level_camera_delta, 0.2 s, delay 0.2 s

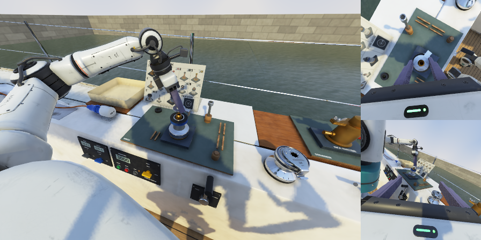R 355 220 -90, -47 7 88, 86 -21 47, 128. L -5 295 442, 32 94 11, 33 0 -94, 54. Base. Head 33 40. Camera 494, 0 65 76, 100 0 0

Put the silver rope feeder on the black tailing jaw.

R500500500 L500502500500495500496 E499500
